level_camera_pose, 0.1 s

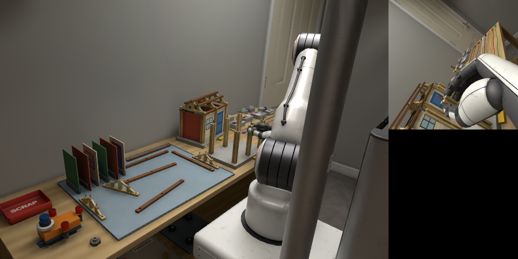R 283 465 1226, -75 -1 66, 66 2 75, 12, tips 21 48 176, 34 81 178, 9 82 177, -14 61 79, -32 60 72. Base. Camera 616, 1 36 93, 100 -4 0
R571616557425499566566502575012t500500500i500500500m500500500r500500500l500500500 B500500500

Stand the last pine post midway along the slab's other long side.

Rt500499500i500501500m500501500l501500500
